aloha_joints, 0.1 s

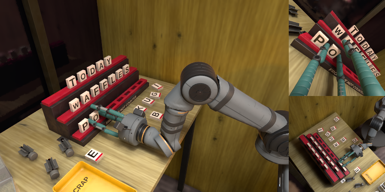R joints -26 4 53 119 53 -100 118, 792 187 74, 100 0 0, 0 0 100, 49. Torso joints 576. Base. Camera 323 637 571, 41 -72 -55, -87 -50 0
[-0.451, 0.070, 0.926, 2.076, 0.917, -1.739, 2.058, 0.39, 0.576, 0.000, 0.000, 0.000]

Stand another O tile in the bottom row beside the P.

[-0.450, 0.070, 0.923, 2.077, 0.915, -1.732, 2.055, 0.39, 0.576, 0.000, 0.000, 0.000]
